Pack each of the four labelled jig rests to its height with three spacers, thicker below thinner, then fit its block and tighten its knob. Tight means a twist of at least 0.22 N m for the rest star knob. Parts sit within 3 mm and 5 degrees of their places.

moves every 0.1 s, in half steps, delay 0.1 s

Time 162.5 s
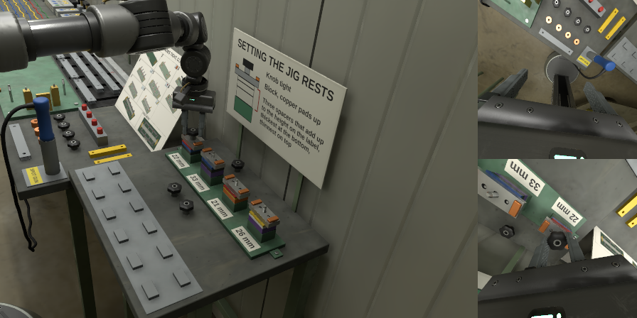C532 R478648511500600500405500532034e456560457 L339587522500600500579500439110e289510560

R498502500500610500500e500500500
R498502500500608500500
R498502500500610500500e500502500
R498502500500610500500e500498500
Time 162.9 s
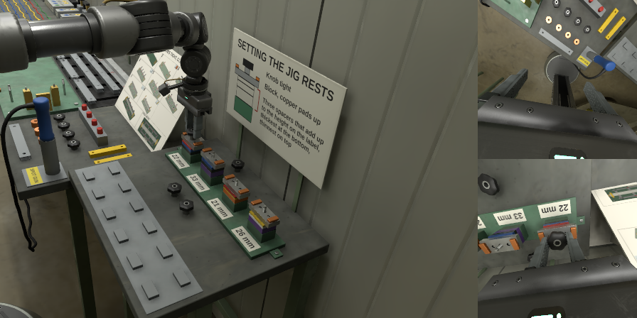C532 R478648511500600500460500592034e456561457 L339587522500600500579500439110e289511560

R498502500500608500500e502496500
R498502500500608500500e500498500
R498502500500610500500e502498500
R498502500500608500500
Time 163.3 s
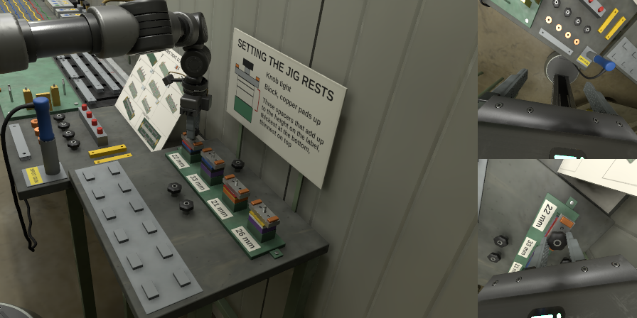C532 R478648511500600500541500591034e456560457 L339587522500600500579500439110e289510560

R498502500500608500500e504506499
R498502500500610500500e504498499
R500502500500608500500e502498500
R500502500500610500500e500500500
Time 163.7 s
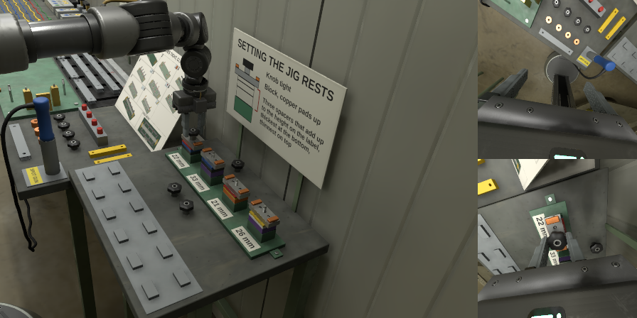C532 R478648511500600500595500532034e456560457 L339587522500600500579500439110e289511559

R500502500500610500500
R500502500500608500500e502502500
R500502500500606500500e500492500
R500502500500598500500
